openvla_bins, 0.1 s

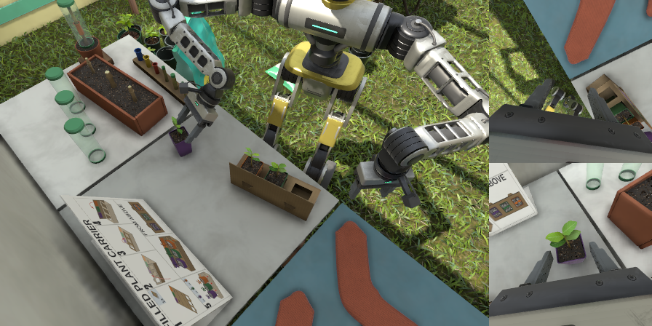R -191 -102 979, -61 67 42, -51 -74 44, 70. L 313 75 785, 0 52 86, -100 6 -4, 70. Base. Camera 882, 0 -52 -86

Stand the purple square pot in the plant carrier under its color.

125 132 131 128 128 128 163 128 128 128 128 128 128 163 128 128 128
